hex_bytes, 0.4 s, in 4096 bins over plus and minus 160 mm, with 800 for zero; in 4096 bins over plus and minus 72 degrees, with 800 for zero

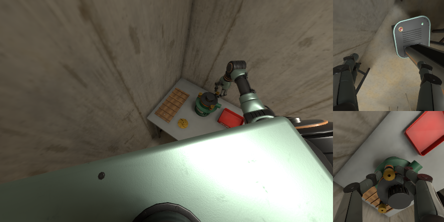R 373 672 474, -1 100 0, 26 0 -97, 29, tips 0 -23 145, 12 23 147, -12 22 147. L -273 813 -107, 0 100 0, 100 0 -4, 126, tips 0 75 146, 12 -74 147, -12 -74 147. Base. Camera 867, 0 90 44, 100 0 0

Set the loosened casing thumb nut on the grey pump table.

7FD8028057FE7FE7C9E608008758018007B2801800798800800800800800800800000800800800800800800800800800800800800
